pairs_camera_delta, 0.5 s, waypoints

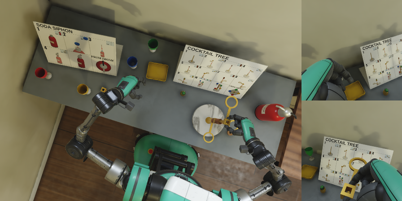R 348 100 1057, -51 -11 85, 28 -96 4, 10, tips 15 30 124, 15 65 125, 6 45 63, -10 43 55, -22 42 51. L -37 -46 1016, 47 21 86, -31 95 -6, 25, tips 14 -19 124, 15 -75 125, 7 -44 75, -10 -40 66, -22 -39 59. Base. Camera 1414, 1 -6 -100

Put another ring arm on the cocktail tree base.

R: position x=-1 y=+5 z=+83 rotation rx=+0.1 ry=+0.0 rz=+0.0 grip=-10 thumb thumb_x=+1 thumb_y=+17 thumb_z=-6 index index_x=+3 index_y=-18 index_z=-6 middle middle_x=+0 middle_y=+0 middle_z=+1 ring ring_x=+0 ring_y=+0 ring_z=+0 little little_x=+0 little_y=+0 little_z=+0 | L: position x=+0 y=+0 z=+0 grip=+1 thumb thumb_x=+0 thumb_y=+0 thumb_z=+0 middle middle_x=+0 middle_y=+0 middle_z=+0 ring ring_x=+0 ring_y=+0 ring_z=+0 little little_x=+0 little_y=+0 little_z=+0 | base forward=+0 left=+0 turn_left=+0.0
